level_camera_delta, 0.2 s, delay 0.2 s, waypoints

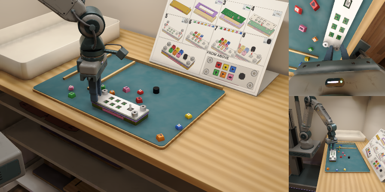R -144 597 1001, 0 100 -1, -19 -1 -98, 24. Camera 1428, 0 52 86, 100 0 0

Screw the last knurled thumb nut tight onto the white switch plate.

R500499499500602500490
